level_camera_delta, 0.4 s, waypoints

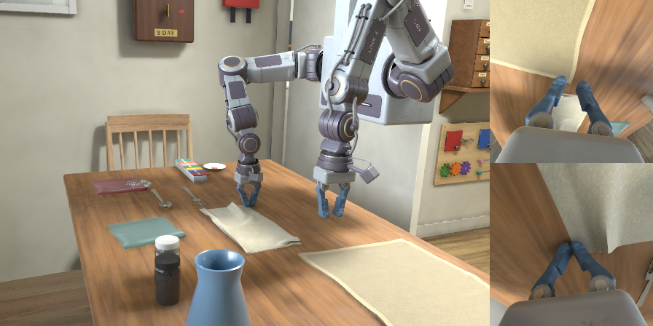R 28 449 1296, 6 100 3, -91 7 -40, 0. L 188 328 912, 0 100 0, -92 0 -40, 16. Base. Camera 463, 1 25 97, 100 -3 0

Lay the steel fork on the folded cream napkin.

R490475510500499501501 L500500500500500498500 B500500500
